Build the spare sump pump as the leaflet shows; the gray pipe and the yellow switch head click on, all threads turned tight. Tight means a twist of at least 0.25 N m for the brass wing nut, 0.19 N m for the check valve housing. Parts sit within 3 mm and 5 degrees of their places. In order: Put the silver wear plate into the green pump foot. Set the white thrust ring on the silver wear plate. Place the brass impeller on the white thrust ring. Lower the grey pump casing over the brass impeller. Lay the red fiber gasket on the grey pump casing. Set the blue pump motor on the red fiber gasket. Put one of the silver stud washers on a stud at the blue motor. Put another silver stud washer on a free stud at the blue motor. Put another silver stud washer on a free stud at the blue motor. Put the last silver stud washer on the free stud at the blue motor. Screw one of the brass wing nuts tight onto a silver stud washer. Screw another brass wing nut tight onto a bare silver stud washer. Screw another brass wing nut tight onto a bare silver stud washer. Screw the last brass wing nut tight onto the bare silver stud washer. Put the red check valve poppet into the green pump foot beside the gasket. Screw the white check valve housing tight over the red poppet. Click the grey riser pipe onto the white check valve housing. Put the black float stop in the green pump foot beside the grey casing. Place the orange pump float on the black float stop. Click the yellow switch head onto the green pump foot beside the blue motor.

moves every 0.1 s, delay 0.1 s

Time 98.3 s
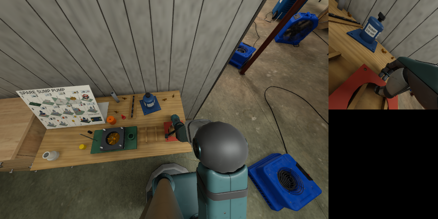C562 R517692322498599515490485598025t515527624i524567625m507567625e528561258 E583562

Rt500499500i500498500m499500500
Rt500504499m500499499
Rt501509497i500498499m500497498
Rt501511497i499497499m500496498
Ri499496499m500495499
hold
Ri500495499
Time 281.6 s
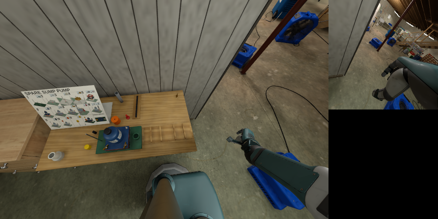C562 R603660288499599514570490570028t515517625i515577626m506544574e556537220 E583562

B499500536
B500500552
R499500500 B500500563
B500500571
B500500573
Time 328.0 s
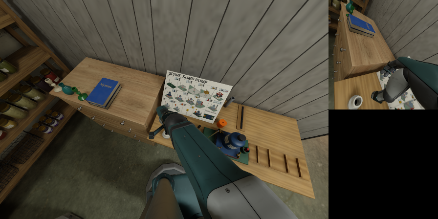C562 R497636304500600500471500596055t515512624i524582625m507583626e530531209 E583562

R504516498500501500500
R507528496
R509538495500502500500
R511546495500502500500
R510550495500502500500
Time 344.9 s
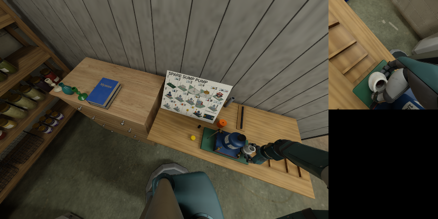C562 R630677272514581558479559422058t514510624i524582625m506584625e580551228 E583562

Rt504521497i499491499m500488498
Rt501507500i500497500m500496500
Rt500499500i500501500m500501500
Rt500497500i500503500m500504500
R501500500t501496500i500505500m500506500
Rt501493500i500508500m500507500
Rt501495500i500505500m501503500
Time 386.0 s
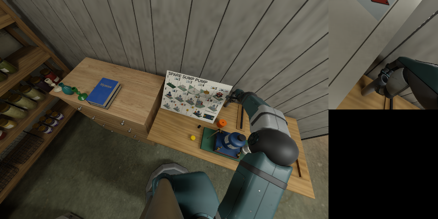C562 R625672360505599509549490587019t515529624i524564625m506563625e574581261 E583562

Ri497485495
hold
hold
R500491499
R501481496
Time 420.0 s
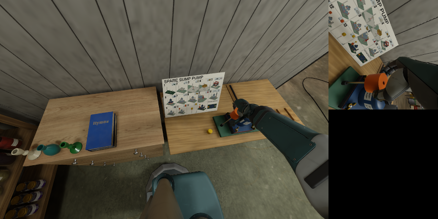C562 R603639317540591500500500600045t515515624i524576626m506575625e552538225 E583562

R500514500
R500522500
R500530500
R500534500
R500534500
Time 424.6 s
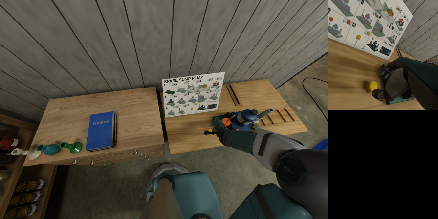C562 R582681306500600500541500591044t515517624i523577625m507576625e558549243 E583562

R501506500
R501513500
R501520500
R501523500
R500522500
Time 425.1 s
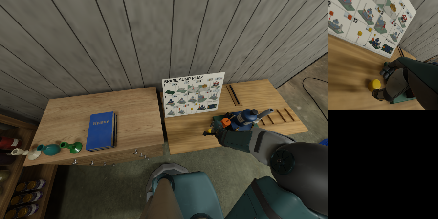C562 R582687306500600500541500591044t515517624i523577625m507576625e559552246 E583562

R500518499
R500510499
hold
hold
Rt500505500i500495500m500495500
hold
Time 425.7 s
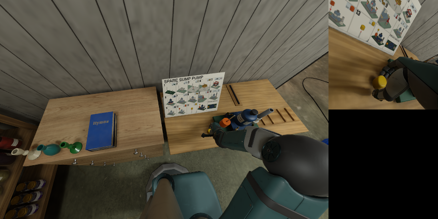C562 R582693306500600500541500591044t515517624i523577625m507576625e561558250 E583562

Ri500495500m500495500
Rt500504500i500495500m500495500
Ri500495500m500495500
Rt499504500i500495500m500495500
Rt499504500i500495500m500495500
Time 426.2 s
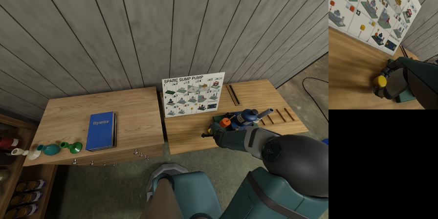C562 R582693306500600500541500591029t516524624i523568626m507567625e561558250 E583562

Rt500499500i500497500m500495500
R500500500t501503499m500499499
Rt501510498i500497499m500498499
Rt501514497i500496498m500497498
hold
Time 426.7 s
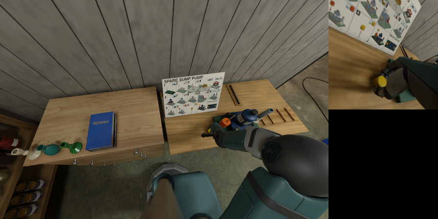C562 R582693306500600500541500591026t515525624i524566626m507565625e561558250 E583562

Ri499493498m499494498
hold
Rt501512497
hold
hold
R500493500t501513497m500494498
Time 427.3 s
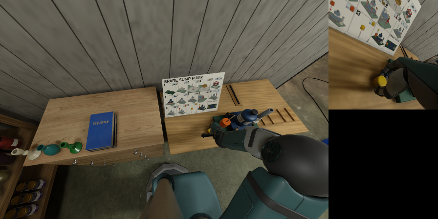C562 R582693306500600500541500591024t515526624i524566625m506565625e561558250 E583562

R501484500
R503471501500501500500
R505462502
R506454503500501500500
R507449503500501500500
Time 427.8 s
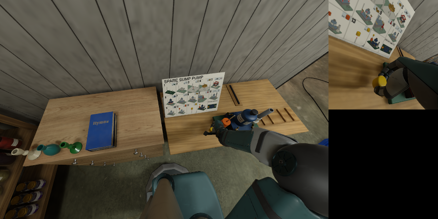C562 R583683307500600500542500591024t515526624i524566625m506565625e559551244 E583562

R508447503
R508447503500501500500
R508447504500501500500
R508448504500501500500
R509449504500502500500
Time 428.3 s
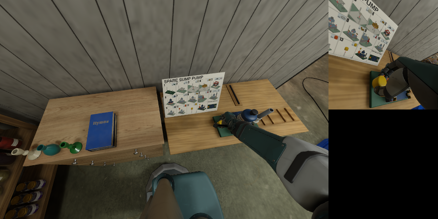C562 R587656308500600500543500590024t515526624i524566625m506565625e552538227 E583562

R512454505
R520465510499503500500
R529478514499504500500
R532494516500505500500
R530504514500504500500
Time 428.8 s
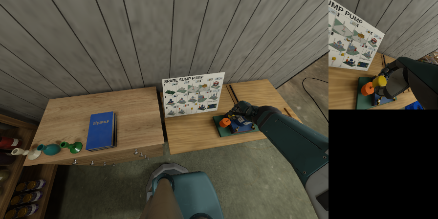C562 R595635313500600500547500588024t515526624i524566625m506565625e550535220 E583562

R520511509
R511513504
R504510500501501500500
hold
hold
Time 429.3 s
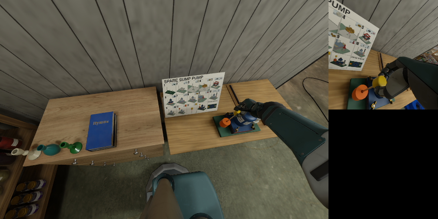C562 R604640317500600500551500586024t515526624i524566625m506565625e555539226 E583562

hold
R500503499500498499500
R500506499499497498500
R500506499
R501505500
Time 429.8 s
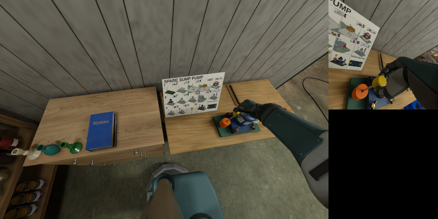C562 R604641317501600500550500587024t515526624i524566625m506565625e555539227 E583562

R500504499
R500504499
R500504500
R500504500
hold
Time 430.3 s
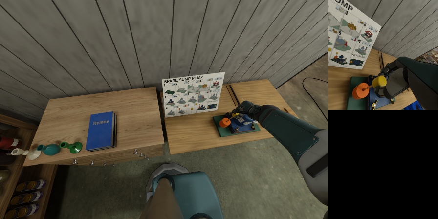C562 R604643316502600499549500587024t515526624i524566625m506565625e556540228 E583562

R500502500
hold
hold
hold
R500504500t502524493i498487497m500489496
R500508500t504537485i497480493m499483492
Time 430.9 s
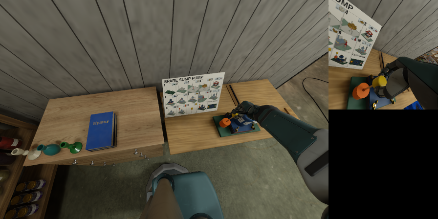C562 R605644317502600499549500587024t515526624i524566625m506564625e556540228 E583562

R500511499t505542480i497478491m499480490
R500513500t505543480i496477491m499480490
R500514500
R500516500
R501518500i498477491
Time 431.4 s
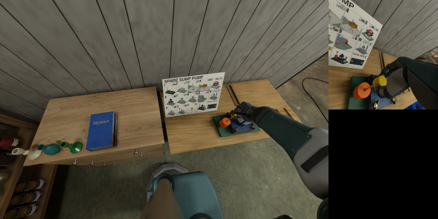C562 R605647317502600500549499587022t515526624i522565625m505563624e557541230 E583562

R501519499
R501519499
hold
hold
R500513500
R500507500
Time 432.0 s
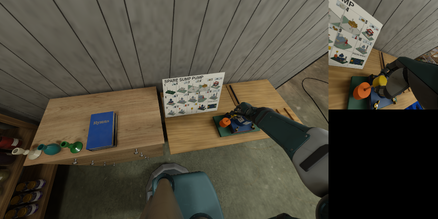C562 R605647317502600500549499587022t516526624i524564625m505563624e558541231 E583562

R500502500
R500498500
R500497499
hold
hold
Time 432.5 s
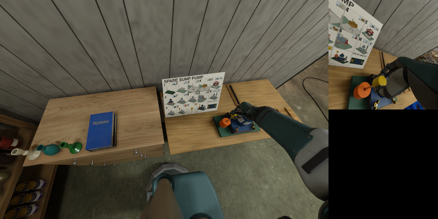C562 R604646316501600499549500587022t516527624i524565625m505563624e557541229 E583562

Rt503533487i497483494m500485493
Rt501512497i499494498m500495498
Rt500499500i500501500m500501500
Rt500497500i500503500m500503500
Rt500495500i500504500m500505500
Rt500489499i500511499m501513500
Rt500492500i500508500m501510501
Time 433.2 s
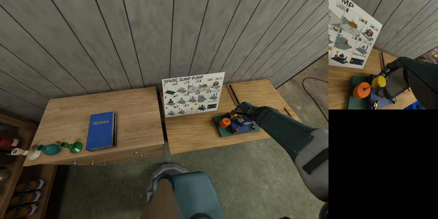C562 R604646316502600499549500587031t515522624i524570626m505568625e557540229 E583562

Rt500496500m501506500
R500499500m501501500
R500493500t500501500
R500486500t500501500
R500478499
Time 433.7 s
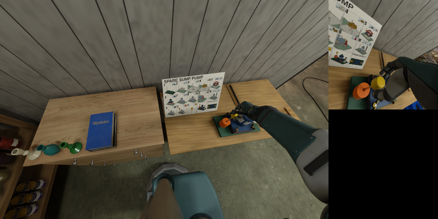C562 R604644316502600499549500587045t515516624i524577626m506576625e556540228 E583562

R500474497
R501479489500501500500
R502489478500503500500
R504495466500505500500
R505498456500506500500
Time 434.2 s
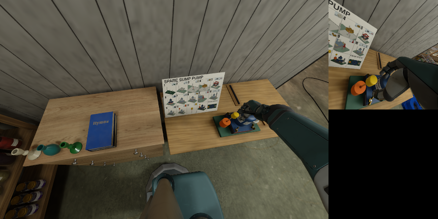C562 R605635310502600500551500586044t515517624i524577626m506576625e553536221 E583562

R505499449500507500500
R505499448499508500500
R505499450499508500500
R505499456499507500500
R505499466499506500500
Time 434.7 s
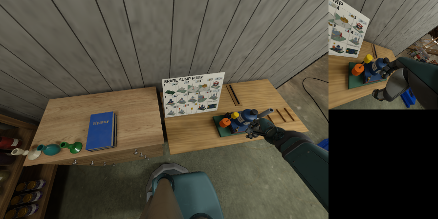C562 R607634286502600500562499578044t515517624i524577626m506576625e546531207 E583562

R504499476499504500500
R503500487
hold
hold
hold
